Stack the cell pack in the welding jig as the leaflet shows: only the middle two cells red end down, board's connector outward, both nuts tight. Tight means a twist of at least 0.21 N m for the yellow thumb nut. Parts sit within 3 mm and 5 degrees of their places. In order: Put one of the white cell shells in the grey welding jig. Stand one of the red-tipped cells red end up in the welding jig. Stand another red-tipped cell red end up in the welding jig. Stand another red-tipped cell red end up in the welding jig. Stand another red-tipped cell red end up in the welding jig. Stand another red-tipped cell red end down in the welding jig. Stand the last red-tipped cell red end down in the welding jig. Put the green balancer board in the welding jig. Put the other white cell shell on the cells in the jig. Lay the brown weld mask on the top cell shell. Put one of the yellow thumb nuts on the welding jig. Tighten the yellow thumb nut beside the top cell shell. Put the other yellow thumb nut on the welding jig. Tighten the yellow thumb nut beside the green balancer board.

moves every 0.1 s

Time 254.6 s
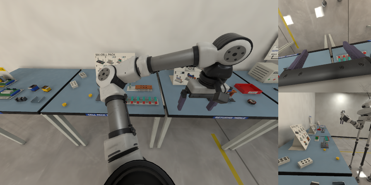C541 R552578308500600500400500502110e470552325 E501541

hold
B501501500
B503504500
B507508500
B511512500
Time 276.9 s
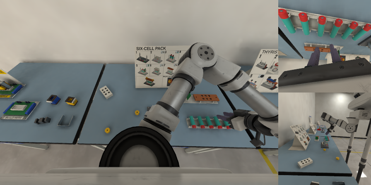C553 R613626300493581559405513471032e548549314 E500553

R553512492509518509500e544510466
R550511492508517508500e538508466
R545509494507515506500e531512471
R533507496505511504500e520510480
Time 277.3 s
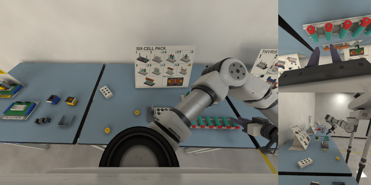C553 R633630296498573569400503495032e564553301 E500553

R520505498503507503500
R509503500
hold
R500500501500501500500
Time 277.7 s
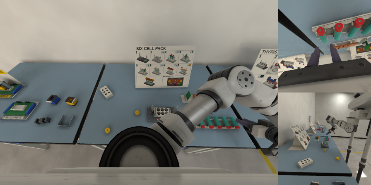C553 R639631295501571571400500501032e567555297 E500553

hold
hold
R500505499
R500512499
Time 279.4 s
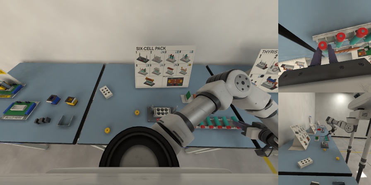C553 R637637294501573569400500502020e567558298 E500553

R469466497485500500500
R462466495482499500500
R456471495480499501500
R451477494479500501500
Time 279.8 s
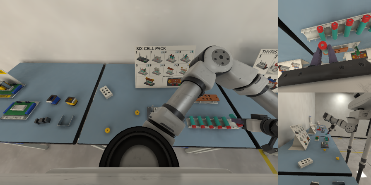C553 R623623293501587549400500502020e550547312 E500553

R447485494478500501500
R445490494479499501500
R444494493479499501500
R444496493479500501500e435515527
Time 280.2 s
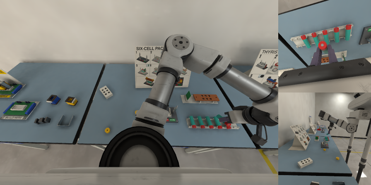C553 R603618290501597525400500502020e525545325 E500553

R443497494479500501500
R443496496479500501500
R444496500479500501500
R444497504479500501500
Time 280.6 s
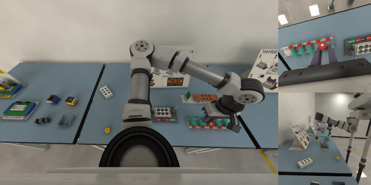C553 R577617289500600492400500502020e496554333 E500553

R445498509479500501500
R447498513479500501500
R449498518479500501500
R450499522479500502500
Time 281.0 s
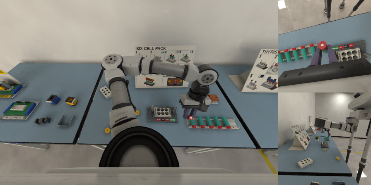C553 R555616294500593463400500502020e467568330 E500553

R451499525479500502500
R453499525480500501500
R456499524481500501500
R461500522484500501500e474500484
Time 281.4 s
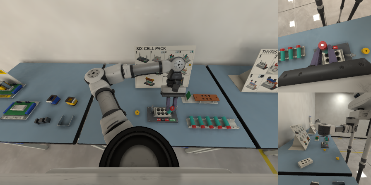C553 R536615304499579438400499502020e449579322 E500553

R471500517488500501500e482488489
R482499510492500500500e491487494
R492499505e497494498
Re499497499
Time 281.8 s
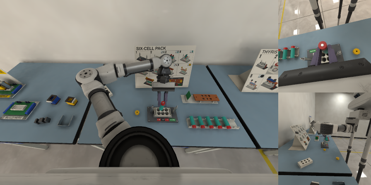C553 R527615309499570429400500502020e444575319 E500553

R499501500
hold
R500501500
R500506500
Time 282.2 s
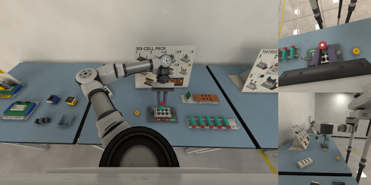C553 R527615309499570429400500502020e444575319 E500553

R500513499500500501500
R499521499
R499527500
R500526500
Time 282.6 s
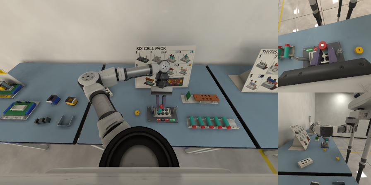C553 R527625309498570429400499502020e444580319 E500553

R500522500
R500516500
R500512500
R500510500e500501500
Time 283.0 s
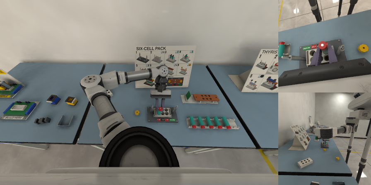C553 R527631309498570429400499501020e444584319 E500553

R499510500
R499508500
R500506500
hold
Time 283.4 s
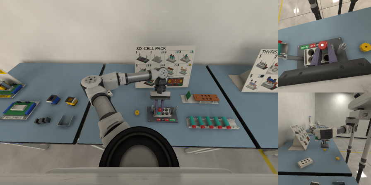C553 R527634309498570429400499501020e444585318 E500553

hold
hold
R499501500500500500512
hold
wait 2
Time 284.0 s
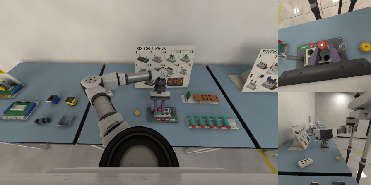C553 R527634309498570429400499501031e444585318 E500553

hold
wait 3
R500493500
R501485500
R502474500501500500500
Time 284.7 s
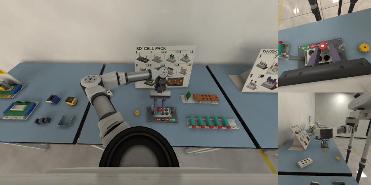C553 R527632309498570429400499501032e444583319 E500553

R505466499503501500500
R517464497509501499500
R531467496515500499500
R542471494521500499500e526461515
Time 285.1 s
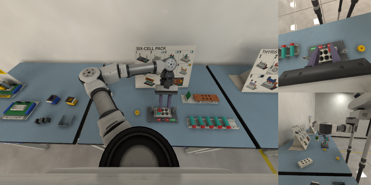C553 R533618308498579438400499502032e448574321 E500553

R547476493524500499500e534457516
R552486493525500499500e542459516
R555497493525500498500
R556508493524500498500
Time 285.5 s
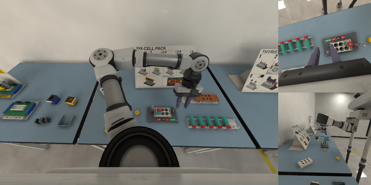C553 R554611305499595470400499502032e465556328 E500553

R555514493524500499500
R555517493524500499500
R555516493524501498500e572486504
R555516493523501498500e575498501
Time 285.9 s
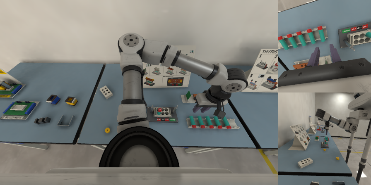C553 R577617302500600504400500503032e494547331 E500553

R555516493523500499500e578497493
R555516493524500499500e579503487
R554515493525500499500e579511481
R554515493524500499500e576511474
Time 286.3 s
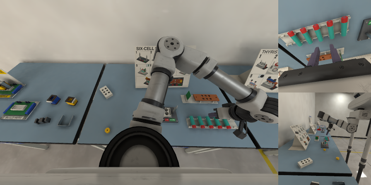C553 R597623299501595533400500503032e527548326 E500553

R553515493524500499500e572507466
R550514493523501499500e565509462
R544513494520501499500e556507460
R533510496515500499500e540504467
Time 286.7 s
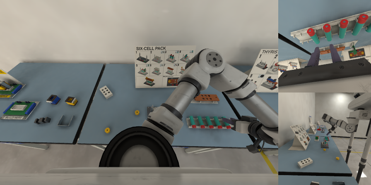C553 R621629295502577564400500504032e554551310 E500553

R521505498510500499500
R509503500505500500500
hold
R500501501
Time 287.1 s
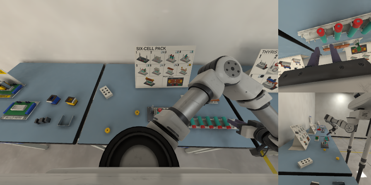C553 R626631294503571570400500504032e560553304 E500553

hold
hold
hold
R500506502
R500512503501499500500
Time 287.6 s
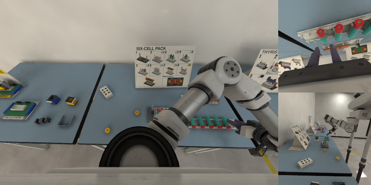C553 R626633295503571571400500504032e561553304 E500553

R500519502
R500522501500499500500
R500520501
R500514500500500500468
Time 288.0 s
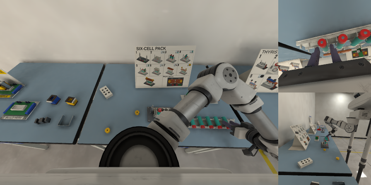C553 R626641295502570571400500502032e562558304 E500553

R500507499
R500503500
hold
hold
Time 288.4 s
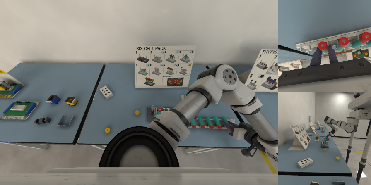C553 R626642295502570571400500502021e563559304 E500553

hold
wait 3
R500494500
R498487501499500500500
R490478504495500500500
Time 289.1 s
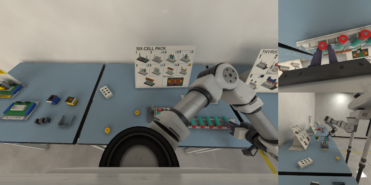C553 R626640296502571571400500502020e562558304 E500553

R481472508489500500500
R470470513483500501500
R463472517480499501500
R457477519478499501500
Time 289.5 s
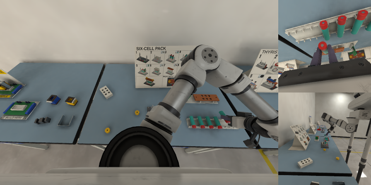C553 R615628300501584554400500502020e544548317 E500553

R454484520478500501500
R452490521478500501500
R451493522478500501500
R451494522478500501500e426515519
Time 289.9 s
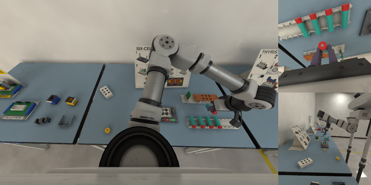C553 R595623309500597525400500502020e514547329 E500553

R451494522478500501500e429520513
R451494521478500501500
R451493521478500501500
R450493519478500501500
